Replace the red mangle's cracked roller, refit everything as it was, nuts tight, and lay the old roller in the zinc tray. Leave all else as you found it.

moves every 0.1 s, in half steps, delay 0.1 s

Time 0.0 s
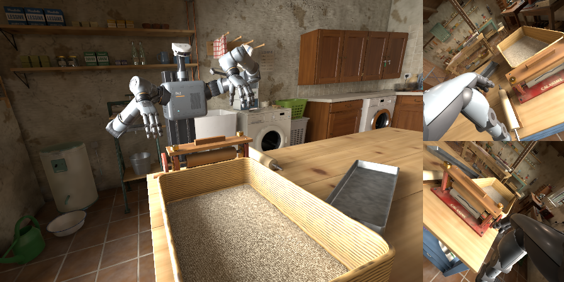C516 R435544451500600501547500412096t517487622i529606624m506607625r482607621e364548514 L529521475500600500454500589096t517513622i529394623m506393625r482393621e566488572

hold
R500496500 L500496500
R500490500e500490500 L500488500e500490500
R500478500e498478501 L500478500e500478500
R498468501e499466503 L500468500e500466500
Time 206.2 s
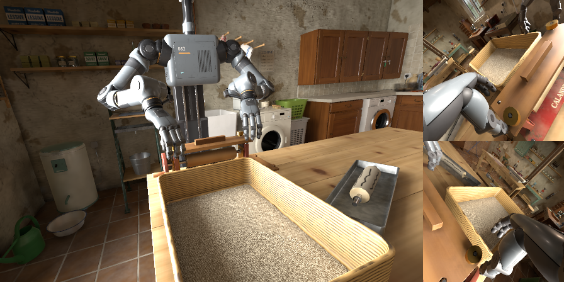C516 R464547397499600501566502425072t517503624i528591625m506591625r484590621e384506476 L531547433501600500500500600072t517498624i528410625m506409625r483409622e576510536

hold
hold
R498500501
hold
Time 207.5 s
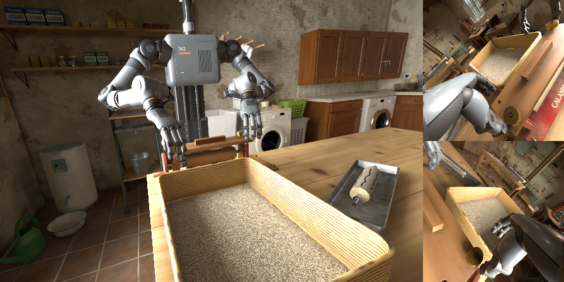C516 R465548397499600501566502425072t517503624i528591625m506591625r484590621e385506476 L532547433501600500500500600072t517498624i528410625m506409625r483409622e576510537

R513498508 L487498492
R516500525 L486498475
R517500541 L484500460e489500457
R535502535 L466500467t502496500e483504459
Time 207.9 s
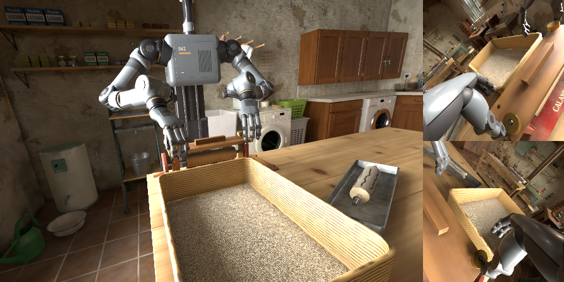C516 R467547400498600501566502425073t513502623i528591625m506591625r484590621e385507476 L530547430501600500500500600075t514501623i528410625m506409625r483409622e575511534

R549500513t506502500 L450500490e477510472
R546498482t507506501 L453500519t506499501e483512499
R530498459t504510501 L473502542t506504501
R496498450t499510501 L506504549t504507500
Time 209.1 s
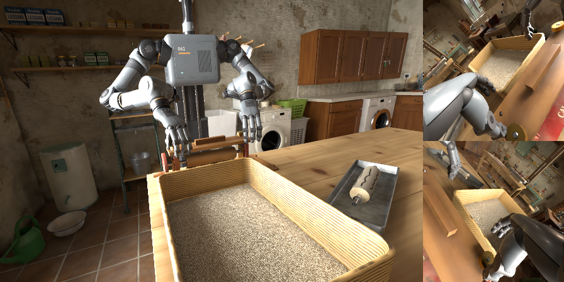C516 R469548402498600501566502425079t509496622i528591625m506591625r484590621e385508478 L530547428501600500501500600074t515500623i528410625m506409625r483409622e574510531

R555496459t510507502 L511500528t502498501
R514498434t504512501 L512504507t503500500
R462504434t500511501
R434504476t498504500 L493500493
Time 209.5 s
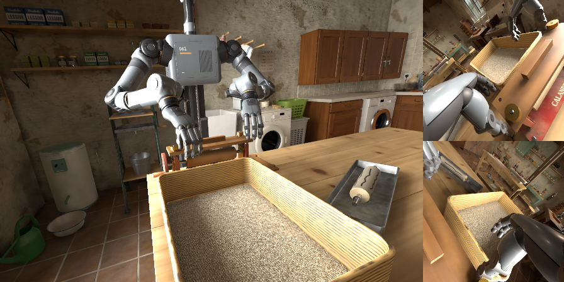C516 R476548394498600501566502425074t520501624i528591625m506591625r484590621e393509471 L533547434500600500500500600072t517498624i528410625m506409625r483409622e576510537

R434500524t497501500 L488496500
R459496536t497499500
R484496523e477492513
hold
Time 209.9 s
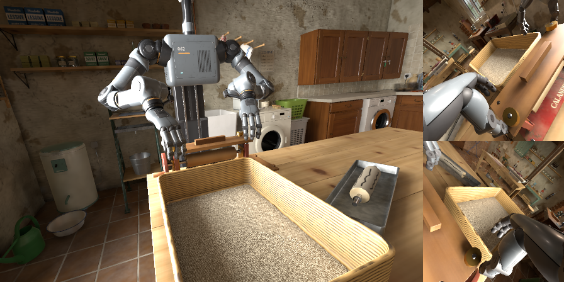C516 R464548397499600501566501425072t517503624i528591625m506591625r484590621e385506475 L531547434501600500500500600072t517498624i528410625m506409625r483409622e576510536

R504504495 L504502495
hold
hold
hold
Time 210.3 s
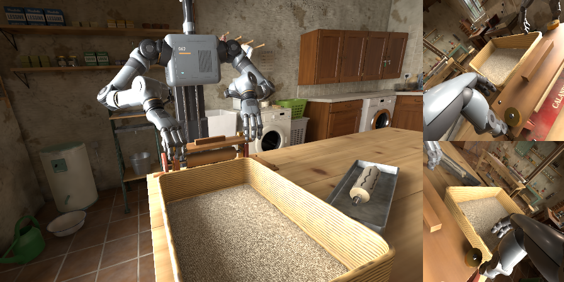C516 R465548396499600501566502425072t517503624i528591625m506591625r484590621e384506475 L532547433500600500500500600072t517498624i528410625m506409625r483409622e576510536

hold
hold
hold
hold
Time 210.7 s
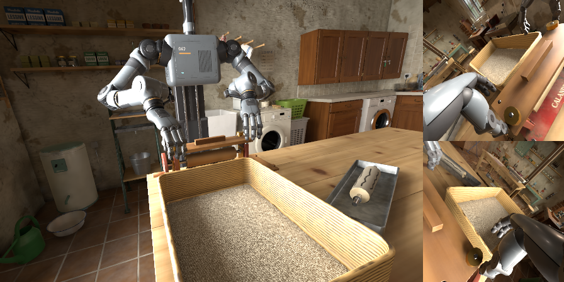C516 R465548396499600501566502425072t517503624i528591625m506591625r484591621e384506475 L532547433500600500500500600072t517498624i528410625m506409625r483409622e576510536

hold
R499498503 L499500503
R498498501 L499500503
hold
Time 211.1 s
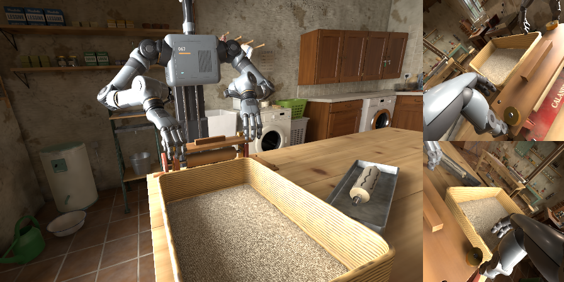C516 R465548397499600501566502425072t517503624i528591625m506591625r484590621e384506475 L532547433501600500500500600072t517498624i528410625m506409625r483409622e576510536

R498500501
hold
hold
R490498514t500505500i499494500m500494500r500496500 L499500517t500494500i500504500m500506500r500504499
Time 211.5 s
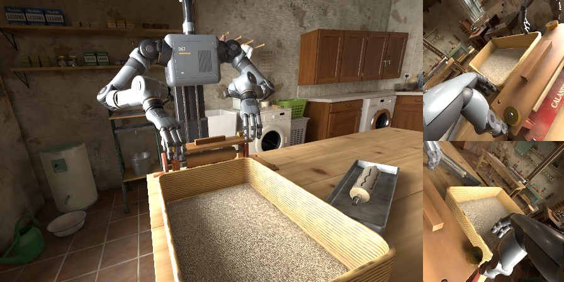C516 R464548397499600501566502425072t517503624i528591625m506591625r484590621e384506475 L532547433501600500500500600072t517498624i528410625m506409625r483409622e576510537

R483500528500492500500t500511500i499489500m500489500r501490499 L496500534t500489500i499510500m500511500r501510499e509496528
R490500550502456499500t500512500i499488500m500488500r501489499 L475500545t500488500i499510500m500512500r501511500e501502528
R503500560503416501500t500511500i499488500m500488500r501489500 L456500543t500489500i499510500m500512500r501512500
R506502542503396501500t500510500i499488500m500488500r501488500e478442455 L463500527t500490500i499511500m500512500r501512500
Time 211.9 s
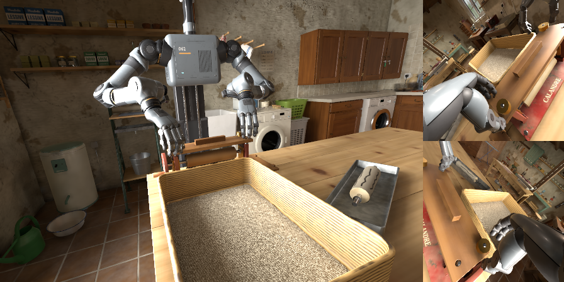C516 R462548404498600501580502440051t517513624i527580625m506580625r484581621e379503478 L528547441500600500500500600051t517487624i527419625m506420625r484419621e577510541

R502502513503398498500t500509500i499488500m500488500r501488500e508456442 Lt500491500i499512500m500512500r501512500
R502500496503434498500t500509500i499488500m500488500r501488500 Lt500491500i499513500m500512500r501512500
R502498496502474499500t500510500i499495500m500498500r501490500 Lt500491500i499507500m500505500r501511500
Rt500510500i500501500m500502500r500495500 Lt500490500i499507500m500505500r500505500
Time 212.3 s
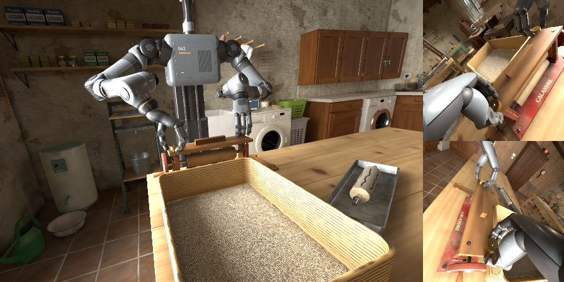C516 R464548407499600501600501494027t517524624i525567625m506566625r486566621e378494469 L525547442501600500500500600026t517477624i525433625m506434625r486433621e575511542

Rt501506498i500494498m500498499r500496500 Lt500498499i500503499m500501499r500505500
Rt502518493i499485495m500492497 Lt501487496i499511496m500505498
R502500499t504528488i498477492m500487496 Lt503475490i498519493m500509496
Rt504528488i498478492m500488496 Lt504468487i498521492m500510496
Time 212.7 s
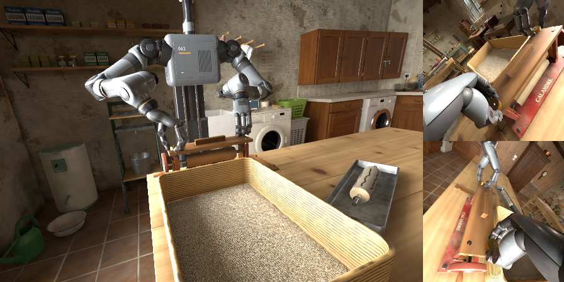C516 R463548408499600501600501495022t517529623i525567625m506566624r486561621e378494468 L525547443501600500500500600022t517474623i525436625m506436624r486440621e575511542

Rt504531488i498477492m500488496r500497500
Rm500488496 Lt504467487i498523492m500512496r500503500
L500498500
hold
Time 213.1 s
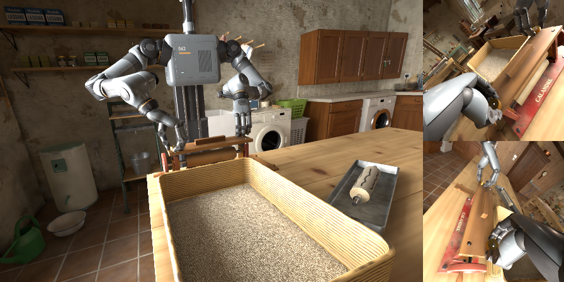C516 R463548408499600501600501495020t517529623i525565625m506565625r486559621e378494468 L525547443500600500500500600020t517472623i525436625m506436625r486441621e575511542

hold
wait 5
R499500498500506500500
R497500499498540501500
R497500499497576502500 L500500500500506500500
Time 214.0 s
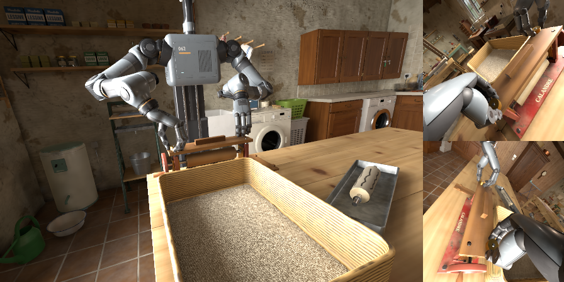C516 R464548408499600502600501493020t517529623i525565625m506565625r486558621e378494469 L525547443500600500500500600020t517473623i525436625m506436625r487443621e575511542

R498500501498594501500e494542557 L500500500500542500500
R499500498497598499500 L498500501502580499500
R498500497496596501500t508530487i498480492m500486494 L498500501502594499500
R495498496497586502500 L496500501501588502500
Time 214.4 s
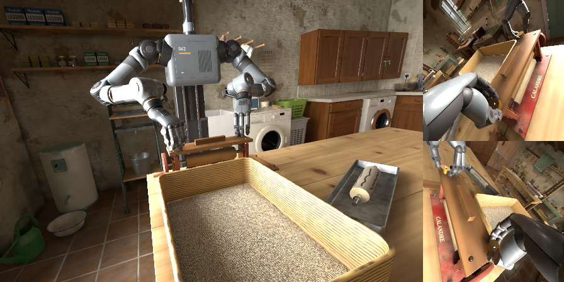C516 R464548408499600502578502437019t512529623i525563624m506566625r486558621e377502479 L526547443501600500529500596019t518472623i525435626m506437625r487443621e582505541

R494498494498560501500t512531487m500485494 L496500501501562502500t502470488i498524490m500509496
R492496496498532501500 L494500502501534502500
R489496495498514501500t515532487i499484494 Lt500472489i498524491m500506497
R489496495498508501500 L493500504500506500500i498523491
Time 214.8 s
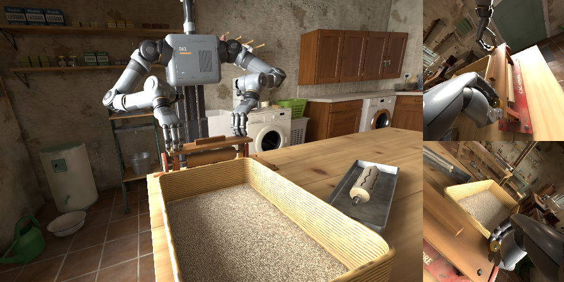C516 R465548409499600502545502411019t509529622i525561624m506567625r486558621e384511485 L526547442501600499568500574019t520472623i525434626m506439624r487443621e590494535

Li498524491
Rt516532487 Lm500507497
Lt499471489
hold
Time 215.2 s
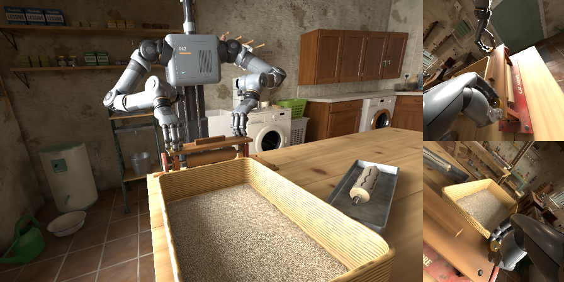C516 R465548409499600502543502410019t510528622i525561624m506567625r486558621e384511485 L526547442501600499569500573019t520472623i525434626m506439624r487443621e590494535

Rt517533487
hold
L493500504502506499500
Rt505530487i498482493m500480492r500497500 L493500504502524499500
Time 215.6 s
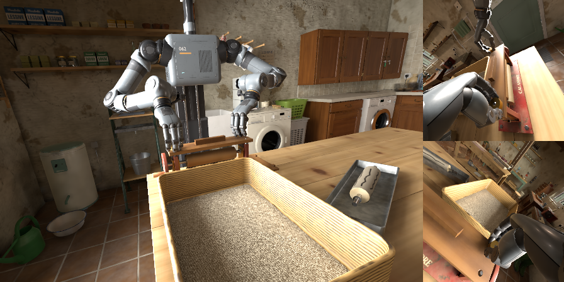C516 R465548409499600502543502410014t524533622i525560624m506567625r486558621e384511485 L526547442501600499569500573019t519472623i525434626m506439624r487443621e590494535

Rt500527488i498482493m500479492 L493500504500540500500t499472490
Rt493517492i499483493m500484495r500496500 L493500504500546500500
Rt492514494i499485495 L492500505502544499500
Rt491509497i499488496m500487496r500498500 L493500504502532499500t498473490i498524491m500504498
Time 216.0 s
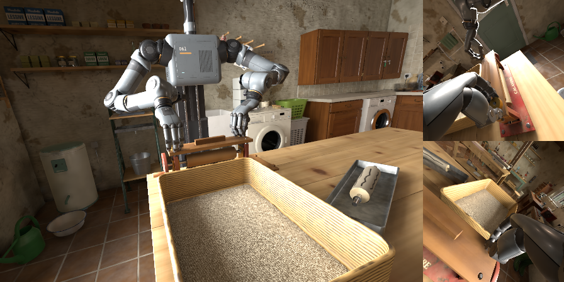C516 R466548408499600501542502409000t529545618i524556623m506564625r487555621e385511485 L526547442500600499585500553018t520472623i525433626m506440624r487443621e592490531

Rt490504499i499492497m500488496 L493500504502520499500t496475490
Rt490499501i500495498m500490497
Rt489496501i500497499m500491497 Lt495474490i498525490
Rt489494501i500498499m500492497 Lt495471488i498527489m500505497
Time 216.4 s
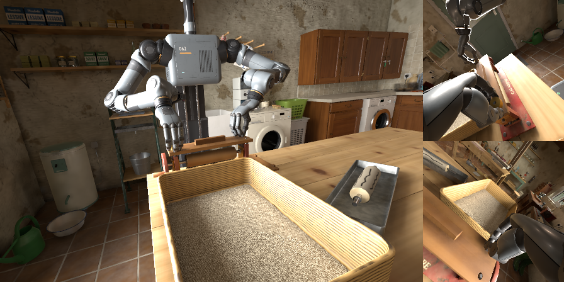C516 R466548408499600501542501409001t529543620i524556624m506564626r487553621e385511485 L526547442501600500590500543018t521471623i525433626m506441624r487443621e592488527

Rt489493502i500499499 Lt495470488
Rt489492503i500499500m500493498
Rt489492503i500499500 Li498528489m500505498
Ri500499500 Lt494470487
Rt490493502i500500499
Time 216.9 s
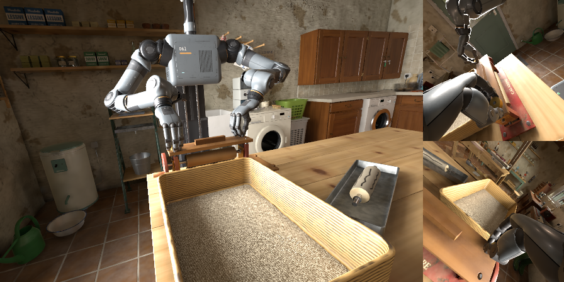C516 R466548408499600501542501409007t527538622i524558625m506565627r487553621e385511485 L526547442501600500590500543018t521471623i525433626m506441624r487443621e592488527

R483502499t493493501m500493497 L493498507t496477492i498521493m500504499
Rt493490502i500504501m500498498r500506501 L494498506t498492498i499507498m500501499
R486500500t492485502i501512501m500506498r499514501 Lt500501500i500499500m500500499r500499500
R488498500t492482501i502517500m500511498r498517500 L496496505t500502500m500499500r500498500
